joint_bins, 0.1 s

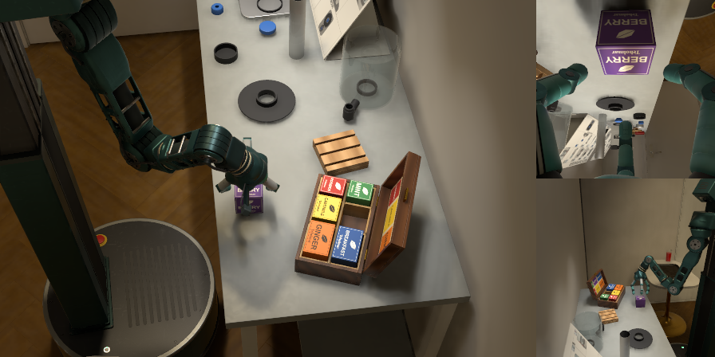R joints 46 10 124 26 -107 -162, 370 -147 912, 10 51 -86, -77 58 26, 95, tips 0 -56 152, 48 28 152, -48 28 152. Torso joints 666. Base. Camera 234 -1182 2253, 11 60 -79, 98 -19 -1

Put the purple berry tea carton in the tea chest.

127 124 126 127 133 126 147 128 130 128 126 127 128 130 127 128 128 128 128 128
